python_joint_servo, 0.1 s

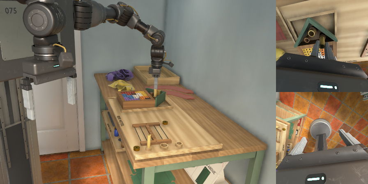R joints 113 18 -98 135 -74 15 -152, 366 -122 347, 0 0 -100, 0 -100 0, 110. L joints 81 104 -115 80 -57 7 95, 164 763 137, 0 0 -100, 46 -89 0, 18. Torso joints 840. Base. Camera 858 -491 593, -52 79 -33, 83 56 3
right.servo_j([1.972, 0.322, -1.710, 2.364, -1.290, 0.260, -2.660])
right.gripper.move(0.110)
left.servo_j([1.414, 1.816, -2.002, 1.397, -0.994, 0.130, 1.657])
left.gripper.move(0.018)
torso.move(0.840)
base.move(0.000, 0.000, 0.000)

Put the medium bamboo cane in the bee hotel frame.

left.servo_j([1.413, 1.807, -2.030, 1.390, -0.965, 0.136, 1.664])
left.gripper.move(0.000)
